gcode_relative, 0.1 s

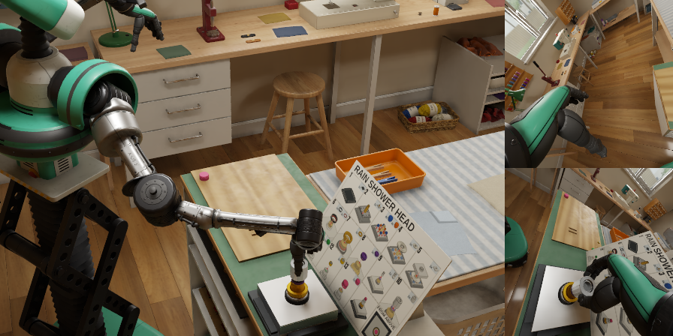R 124 -710 161, 0 1 -100, 84 54 0, 35, tips 16 21 125, 24 71 126, 7 72 125, -10 43 56, -22 42 51. L 453 88 404, 0 0 -100, -100 0 0, 96, tips 15 12 123, 21 -106 124, 4 -106 125, -13 -107 122, -28 -104 102. Base. Camera -844 -1313 1189, 66 50 -56, 61 -80 0

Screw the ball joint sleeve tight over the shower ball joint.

T1 G91 G1 X-0.2 Y-1.1 Z-0.5 A0.0 B0.0 C0.0 S20.3
